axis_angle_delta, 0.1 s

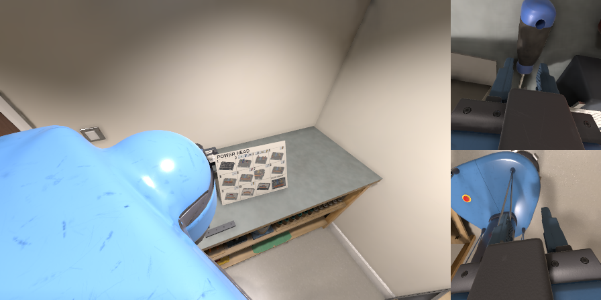R 141 -222 736, 1 0 -100, -8 -100 0, 46. L 387 687 852, 27 -7 -96, 27 96 0, 37. Base. Head 55 43. Camera 78 68 1685, 42 60 -68, 82 -57 0

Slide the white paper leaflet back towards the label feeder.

right position: 0.0 0.0 0.0
left position: -0.4 0.0 3.2; gripper: 4.5
base: 0.0 0.0 0.0
